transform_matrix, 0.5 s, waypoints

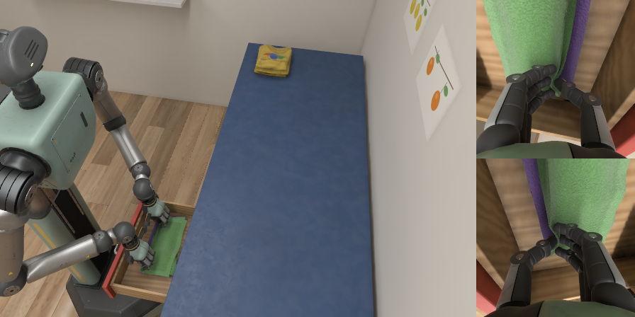R 275 -133 695, 14 -2 -99, 99 -4 14, 2, tips 0 -6 143, 23 6 146, 0 14 147, -23 4 144. L 286 62 692, 14 -1 -99, -99 4 -14, 3, tips 0 6 143, 23 -8 145, 0 -14 147, -23 -6 145. Base. Camera 718 -686 2071, -8 64 -77, 99 13 0
right matrix: 0.039 0.990 0.137 0.275 0.999 -0.037 -0.020 -0.133 -0.015 0.137 -0.990 0.695; gripper: 0.002; thumb: 0.000 -0.006 0.143; index: 0.023 0.006 0.146; middle: 0.000 0.014 0.147; ring: -0.023 0.004 0.144
left matrix: -0.040 -0.989 0.143 0.286 -0.999 0.039 -0.011 0.062 0.006 -0.143 -0.990 0.692; gripper: 0.003; thumb: 0.000 0.006 0.143; index: 0.023 -0.008 0.145; middle: 0.000 -0.014 0.147; ring: -0.023 -0.006 0.145
base: 0.000 0.000 0.000

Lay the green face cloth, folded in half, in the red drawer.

right matrix: 0.040 0.991 0.128 0.277 0.999 -0.039 -0.014 -0.134 -0.009 0.128 -0.992 0.695; gripper: 0.006; thumb: 0.000 -0.014 0.145; index: 0.023 0.011 0.147; middle: 0.000 0.011 0.146; ring: -0.023 0.011 0.146
left matrix: -0.047 -0.989 0.143 0.286 -0.999 0.045 -0.019 0.063 0.012 -0.143 -0.990 0.692; gripper: 0.007; thumb: 0.000 0.013 0.145; index: 0.023 -0.011 0.146; middle: 0.000 -0.011 0.146; ring: -0.023 -0.011 0.147
